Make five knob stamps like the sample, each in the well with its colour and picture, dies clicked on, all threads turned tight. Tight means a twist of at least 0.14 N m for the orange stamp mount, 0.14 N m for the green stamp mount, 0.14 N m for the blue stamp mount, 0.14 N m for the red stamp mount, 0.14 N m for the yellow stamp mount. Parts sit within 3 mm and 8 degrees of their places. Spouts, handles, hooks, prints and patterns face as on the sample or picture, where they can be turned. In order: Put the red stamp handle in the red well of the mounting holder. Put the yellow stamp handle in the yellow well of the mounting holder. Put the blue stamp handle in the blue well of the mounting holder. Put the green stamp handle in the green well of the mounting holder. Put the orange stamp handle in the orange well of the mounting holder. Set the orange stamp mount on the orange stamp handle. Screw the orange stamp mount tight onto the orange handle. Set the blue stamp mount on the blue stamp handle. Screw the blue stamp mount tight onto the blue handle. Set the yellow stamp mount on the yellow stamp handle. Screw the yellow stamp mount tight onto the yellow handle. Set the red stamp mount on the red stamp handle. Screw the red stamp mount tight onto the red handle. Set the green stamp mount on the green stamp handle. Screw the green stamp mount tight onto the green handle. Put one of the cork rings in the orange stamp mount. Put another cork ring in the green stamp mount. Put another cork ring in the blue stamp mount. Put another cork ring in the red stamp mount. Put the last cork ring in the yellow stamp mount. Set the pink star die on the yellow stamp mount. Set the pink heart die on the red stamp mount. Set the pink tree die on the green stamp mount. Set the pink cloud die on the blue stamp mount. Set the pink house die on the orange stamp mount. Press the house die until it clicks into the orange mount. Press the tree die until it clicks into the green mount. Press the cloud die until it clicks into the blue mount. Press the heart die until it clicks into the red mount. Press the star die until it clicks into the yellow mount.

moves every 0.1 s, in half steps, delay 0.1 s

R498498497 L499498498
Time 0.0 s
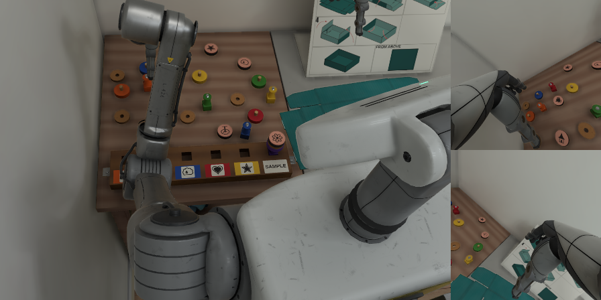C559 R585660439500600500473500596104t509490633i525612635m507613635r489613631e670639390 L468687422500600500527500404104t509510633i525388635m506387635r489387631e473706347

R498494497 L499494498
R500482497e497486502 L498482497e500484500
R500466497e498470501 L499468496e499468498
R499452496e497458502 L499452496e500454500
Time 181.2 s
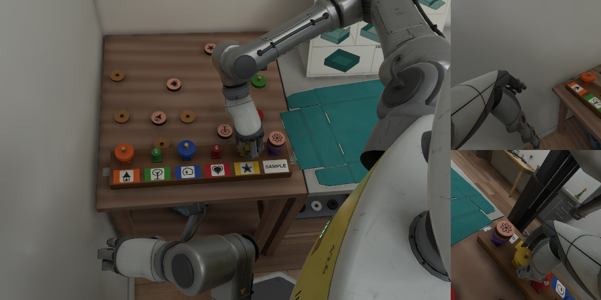C559 R531720382501600501530500404039t514523634i525578635m506579635r489543570e594633423 L475700307497594535600502504104t509510633i525388635m506387635r489387631e518707223

R503498498500612503500t501521495i499489498m500488497r500500497
R502498499500612503500t501520496r500500497
R502498499500604503500t501520496r500500497
R502498499501594502500t501520495r500501497
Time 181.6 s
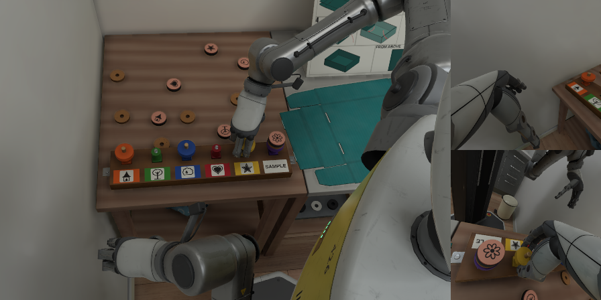C559 R532720382501600500446501416038t514524634i526577635m507579635r489544566e613622420 L475700306497594535600502504104t509510633i525388635m506387635r489387631e518707223

R502498496500588503500t501520495r500501497
R501498492500586503500t501520495r500501497e596570444
R501498492500588503500t501520495r500501497
R501498494502598503500t501520495
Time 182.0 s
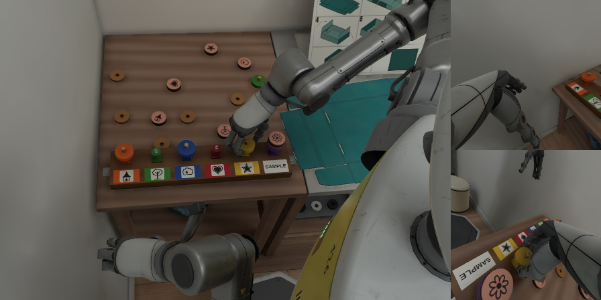C559 R531720381502600499410501456037t514524634i526577635m507578635r489545562e625627415 L475700307497594535600502504104t509510633i525388635m506387635r489387631e518707223

R500498497504608502500t501521495r500501499
R502498499504614502500t501521495r500501499
R502498499504616502500t501521495
R499498498503616500500t501521495
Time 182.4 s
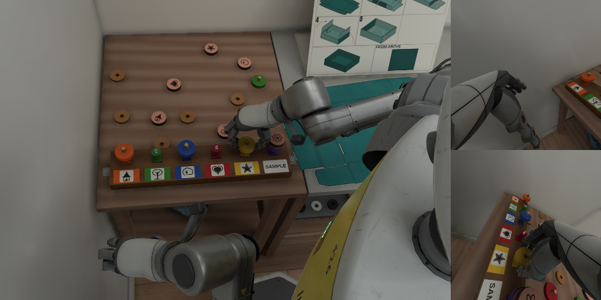C559 R531720381500600499404500529037t514524634i526577635m507578635r489546560e643660388 L475699307497594535600502504104t509510633i525388635m506387635r489387631e518707223

R499498498503614500500t501521495
R499498498502612499500t501521495
R499498496502610499500t501521495e378604375
R499498496503584498500t501521495
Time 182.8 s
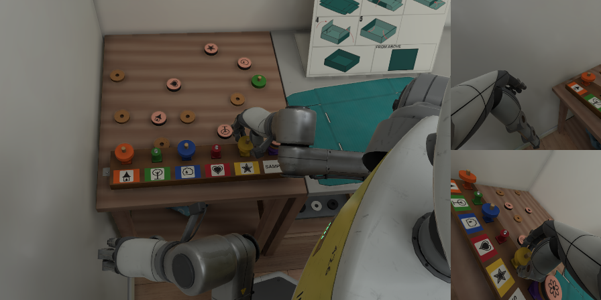C559 R531720382499600499463500593037t514524634i526577635m507578636r489546560e625696349 L475700307497594535600502504104t509510633i525388635m506387635r489387631e518707223

R499498496503552498500t501521495
R502498496502524499500t501521495m499488496
Rt501521495
R502498499t501515497i499493499m500491497
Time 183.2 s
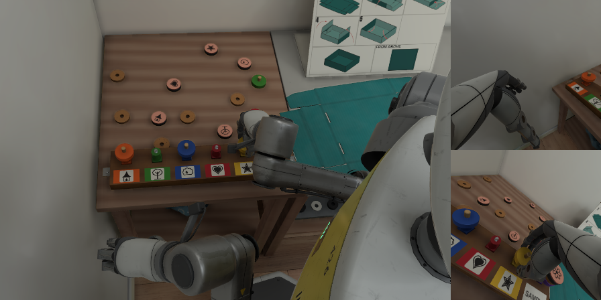C559 R531720381499600500486500599037t514524634i526577635m506578635r489546560e616701342 L475700307497594535600502504104t509510633i525388635m506387635r489387631e518707223

Rt501514497
Rt501514497
Rt501514497
Rt500508499i499496499m500495499
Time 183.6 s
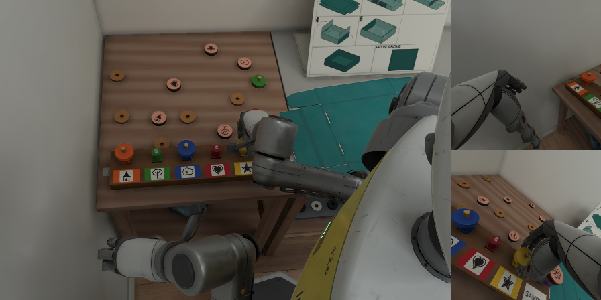C559 R531720381499600500486500599038t514523634i526577636m507578635r489546560e616701342 L475700307497594535600502504104t509510633i525388635m506387635r489387631e518707223

R502498499500498500500t500501500i500499500m500499500
R502498499500474500500t500499500i500501500m500501500
R502498499500432500500m500501500e581452571
R503498498500400500500i500502500m500501500
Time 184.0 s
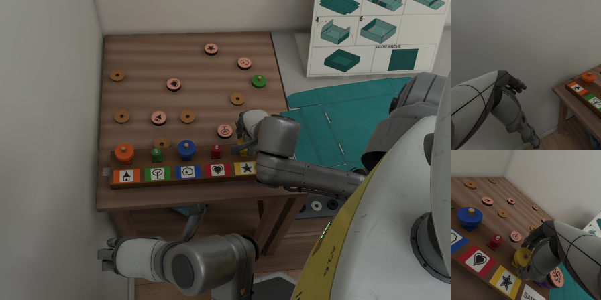C559 R531720381500600500474500596041t514521634i526578636m507579636r489546560e618700344 L475700306497594535600502504104t509510633i525388635m506387635r489387631e518707223

R506498498500386500500t500500499m500501500e619382638
R504498499498382501500t499496500i500505500m500505500
R503498498498382501500i500505500r500498505
R502496496498382501500t500497500m500502500r500497507
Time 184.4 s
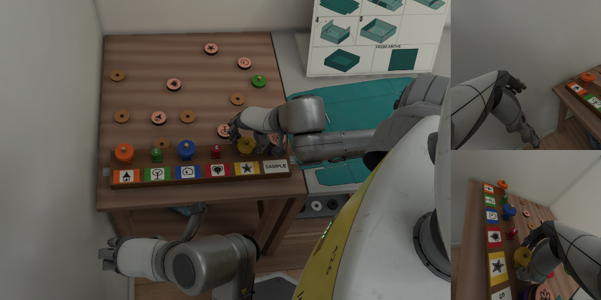C559 R531720382501600501412500548047t513519634i526581636m507582636r489546560e639679370 L476700307497594535600502504104t509510633i525388635m506387635r489387631e518707223

R501496494498382501500i500501500r500498508
R500496497496388501500t500501500r500499506
R501496502496400501500r500500504
R504496505497408500500e394360599
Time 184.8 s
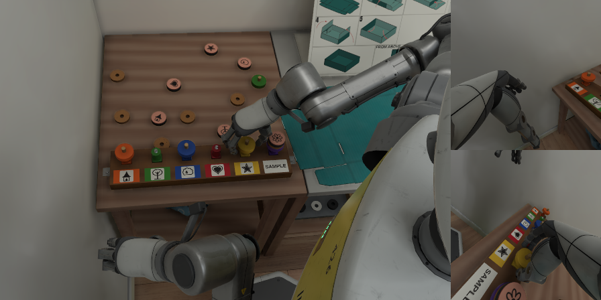C559 R531720381501600501405501469050t513518634i526584636m507583636r489543569e636643403 L475700307497594535600502504104t509510633i525388635m506387635r489387631e518707223

R504496505499412498500r500500501
R502496503499412498500r500500501e406442549
R501494502497408500500
R501494494496398498500
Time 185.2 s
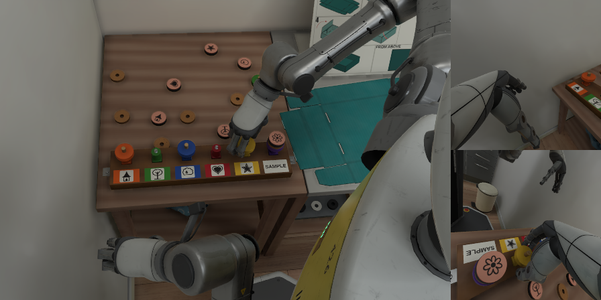C559 R532720382500600502448501415049t513518634i526584636m507583636r489543571e613621420 L475700307497594535600502504104t509510633i525388635m506387635r489387631e518706223

R499494493496388498500
R499496496499384498500
R498496497499382498500
R498496497500382497500
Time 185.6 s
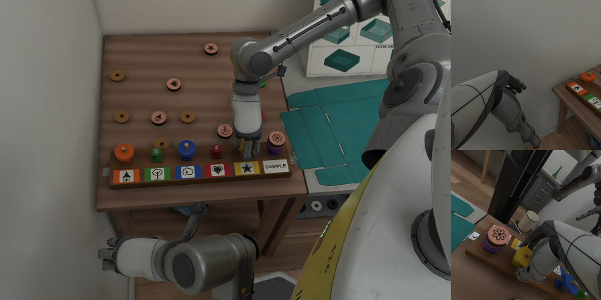C559 R532720382499600500515501401049t513518634i526584636m507583636r489543571e601627423 L475700307497594535600502504104t509510633i525388635m506387635r489387631e518707223

R498496497502396496500
R499498498502438496500
hold
hold
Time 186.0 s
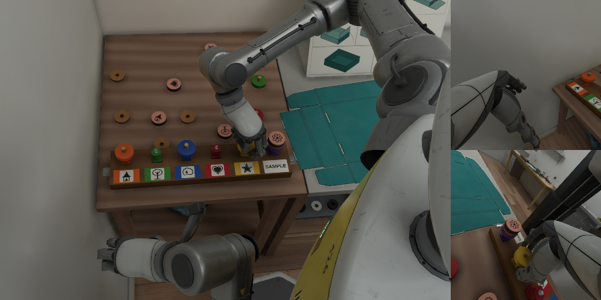C559 R531720382500600500567500426049t513518634i526584636m507583636r489543571e586635423 L475700307497594535600502504104t509510633i525388635m506387635r489387631e518707223

hold
R500498497500502500500t500502500i500496500m500497500
R500498497500506500500t501505500i500494500m500494500
R500498497500508500500i500494500
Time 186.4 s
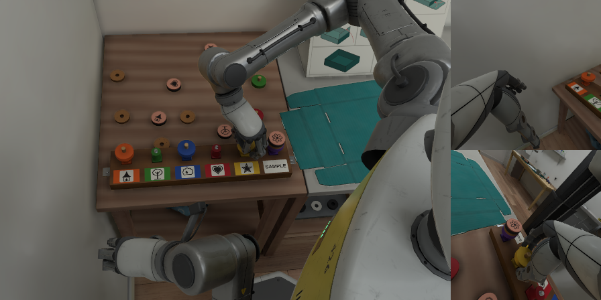C559 R531720382500600500567500426046t513519634i526582636m507582636r489543571e586635423 L475700307497594535600502504104t509510633i525388635m506387635r489387631e519707223

R500498497501514502500t501505500i500495500m500495500
R503498498501548502500i499497499m500497499
R503498498500586500500t501512498i499494499m500494498r500500497
R503498498500608500500t501520495i499491497m499490496e580460498
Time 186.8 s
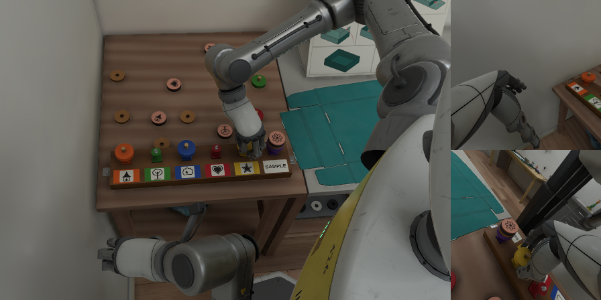C559 R531720382501600501539500408039t514522634i526577635m507578636r489543571e593632423 L475700307497594535600502504104t509510633i525388635m506387635r489387631e518707223

R502498499498612501500t502522495i499490498m499489497r500500497
R502498499500612503500t502522494i499488497m500487496r500500497
R502498499501612502500t501521495r500500497
R503498498501602502500t501521495m500487496r500500497
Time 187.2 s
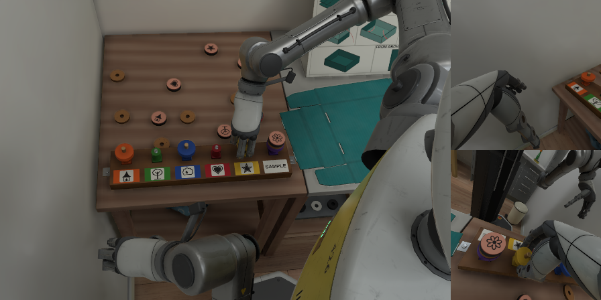C559 R531720382501600501470501404037t514524634i526577635m507578635r489543567e606625422 L475700307497594535600502504104t509510633i525388635m506387635r489387631e518707223

R502498499500590503500t501521495r500501497
R502498496500584503500t501521495r500501497
R501498492500584503500t501521495r500501497
R501498492501586504500t501521495r500501497e606604424
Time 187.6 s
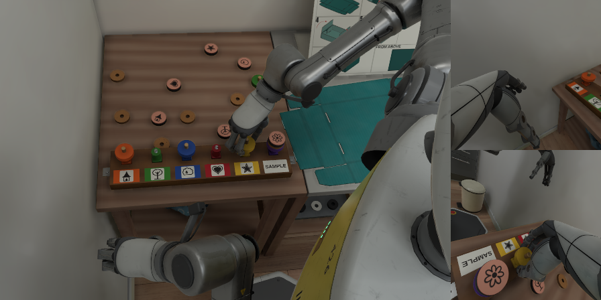C559 R531720382502600499419501441037t514524634i527576635m507578635r489544563e620622418 L475700307497594535600502504104t509510633i525388635m506387635r489387631e518707223

R501498494502594503500t501521495i498489498
R500498497502604503500t501522495r500501499
R502496499504612502500t501522495r500502499
R502498499503616500500t501522495m500488497
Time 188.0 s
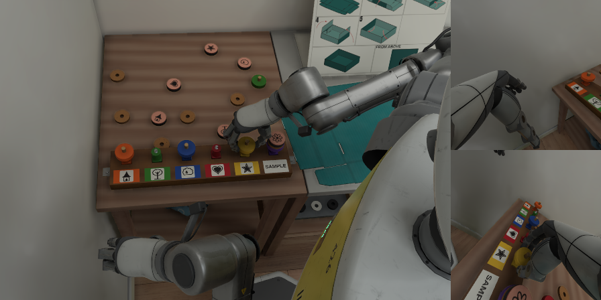C559 R531720381500600499401500515037t514523634i526576635m507578635r489546560e642658390 L475699307497594535600502504104t509510633i525388635m506387635r489387631e518707223

R499498498503614500500t501520495i498490498m500489497
R499500498503614500500t501519496i498491498
R500498497503614500500t501518496m499490497
R500498497502614499500t501517496i498492498e380616368
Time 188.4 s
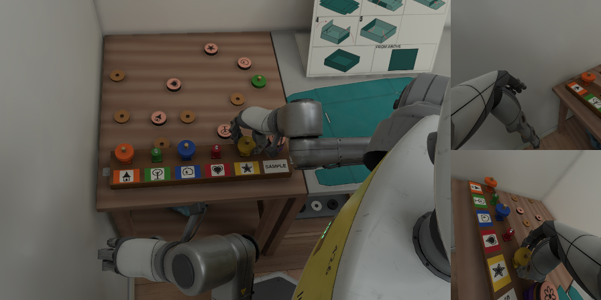C559 R531720382499600499435500576038t514523634i526576636m507578636r489547560e637683365 L475700307497594535600502504104t509510633i525388635m506387635r489387631e518707223

R499498496500590497500t501517496
R499498496502558496500t501517496
R500498497503528498500t501520496i499490498m500489497
R502498496502512499500t501522494m500488496
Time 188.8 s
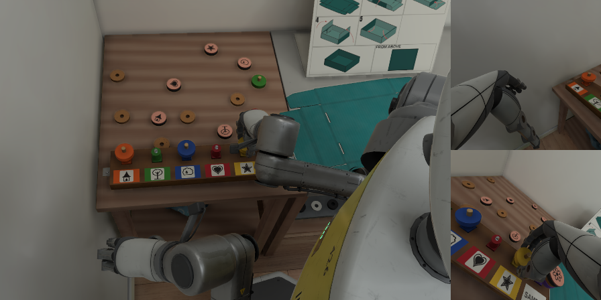C559 R531720381499600500484500599038t514523634i525576635m506578636r489547560e618700344 L475700307497594535600502504104t509510633i525388635m506387635r489387631e518707223

Rt501522494i499489497
Rt501522494
Rt501519496i498490498m500489497
R502498499500496500500t500509499i499496500m500495499
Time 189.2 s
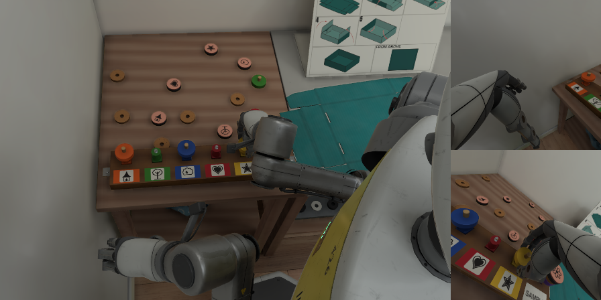C559 R531720381499600500487500599037t514523634i526576635m506578636r489547560e615701343 L475700307497594535600502504104t509510633i525388635m506387635r489387631e518707223

R502498499500492500500t500501500i500501500m500501500
R502498499500462500500t500499500
R502498499500422500500i500501500m500501500e594440584
R504498499500394500500i500501500
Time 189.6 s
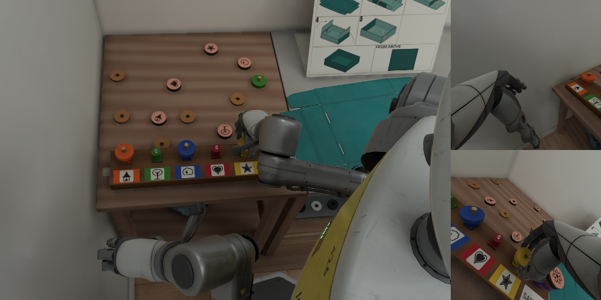C559 R531720381500600500469500595041t514522634i526578636m507580636r489547560e619699345 L475700306497594535600502504104t509510633i525388635m506387635r489387631e518707223

R504498499498384501500t500499500i500502500m500502500e613372643
R503498498498382501500t499496500i500506500m500504500r500499502
R502496496498382501500t499495500r500498505
R501496494497384502500t500498500i500503500r500499505e510314671
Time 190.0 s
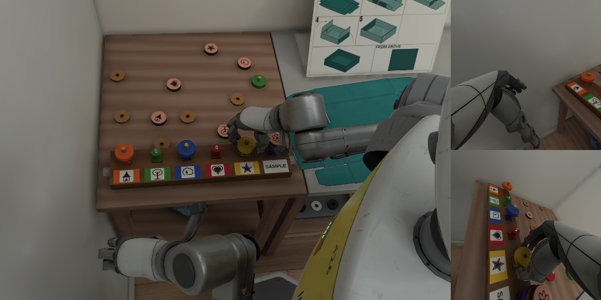C559 R531720381501600501406501533049t513518634i526583636m507583636r489546562e642668381 L475700307497594535600502504104t509510633i525388635m506387635r489387631e518707223

R499496496497384502500r500499506
R502496499496392501500i499499500r500499506
R502496503497404500500e402340618
R504496505497414500500r500499503e399376585
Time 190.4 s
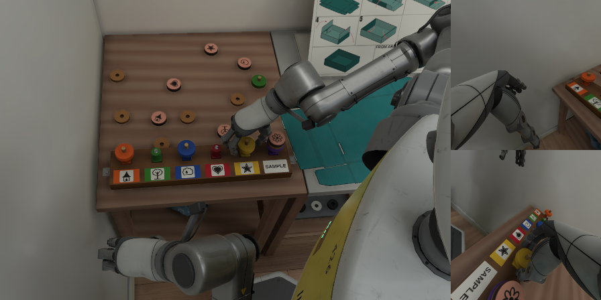C559 R531720381501600501406501465049t513518634i526583636m507583636r489544569e634639406 L475700307497594535600502504104t509510633i525388635m506387635r489387631e518707223

R504496505498414501500e403412561
R502494503500414500500r500499501
R500494500499406498500
R499494496498396497500
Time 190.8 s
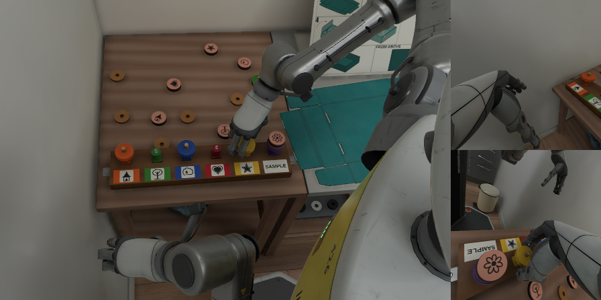C559 R532721382500600502451502413049t513518634i525583636m507583636r489543571e612621421 L475700307497594535600502504104t509510633i525388635m506387635r489387631e518707223

R498494494496386498500
R499494496498382497500
R498496497500382497500
R498498497500382497500
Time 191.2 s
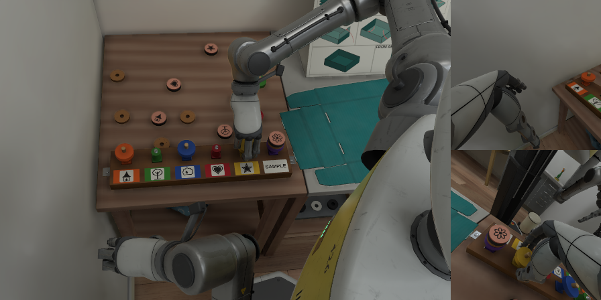C559 R532720382499600500530501405049t513518634i525583636m507583636r489543571e595630423 L475700307497594535600502504104t509510633i525388635m506387635r489387631e518707223

R498496497500404497500
R499496498500448497500
hold
R502498499502498499500
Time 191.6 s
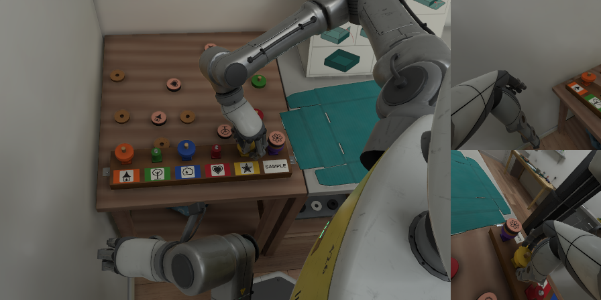C559 R531720382500600500567500426049t513518634i525583636m507583636r489543571e586634423 L475700307497594535600502504104t509510633i525388635m506387635r489387631e518707223

hold
Rt501503500i500496500m500496500
R500500497500504500500t501505500i500494500m500494500
R500500497500506500500t501505500i500494500m500494500
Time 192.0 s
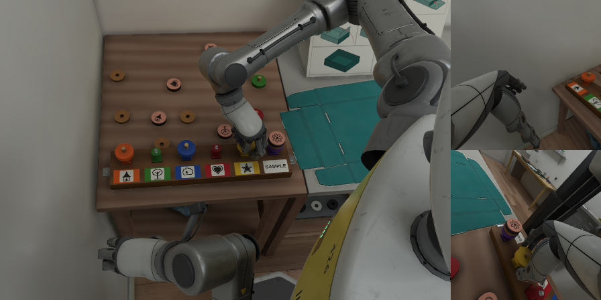C559 R531720382500600500567500426046t513519634i525581636m507581636r489543571e585634423 L475700307497594535600502504104t509510633i525388635m506387635r489387631e518707223

R500498497500508500500t501504500i500495500m500495500
R500498497500526500500t500504499i500497499m500497498
R503498498500566500500t501516497i499492498m500492497r500501498
R503498498500598500500t502526493i499488496m500488495r500500497
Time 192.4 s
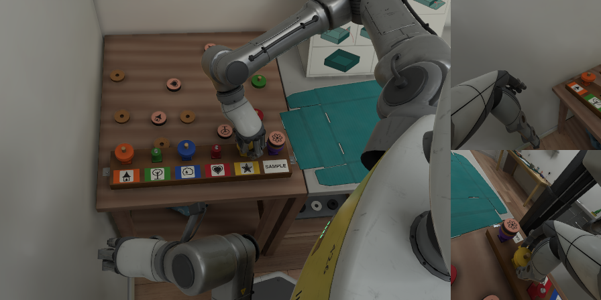C559 R531720382501600500548500412039t514522634i526577635m506578635r489543571e590633423 L475700307497594535600502504104t509510633i525388635m506387635r489387631e518707223

R504498499501610502500t502529492i498486497m500487496r500500497e584454497
R503498498501612502500t502528492i498485497m500486496r500500497
R503498498501612502500t502528493r500500497
R502498499500608503500t502527492i498484496r500500497
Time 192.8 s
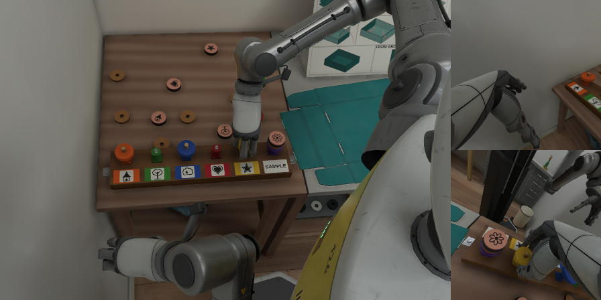C559 R532720382502600501472501404037t514524634i526577636m507577635r489544567e607624422 L475700307497594535600502504104t509510633i525388635m506387635r489387631e518707223

R502498499500596503500t502527492r500501497
R500498497500588503500t502525493i498485496r500501497
R501498494500584503500t502525493r500501497
R502498493500584503500t502524494m499487496r500501497e603580439
